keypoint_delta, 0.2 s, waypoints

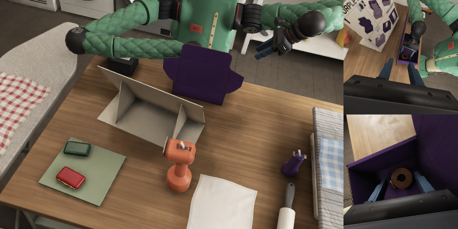R 285 1027 1074, 53 81 -24, -41 0 -91, 71. L 405 732 982, -62 77 16, 24 0 97, 40. Base. Camera 1060, 7 75 66, 100 -9 0

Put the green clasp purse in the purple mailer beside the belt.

R496457502501501500501501500 L500500500500500500500500500 B500500500
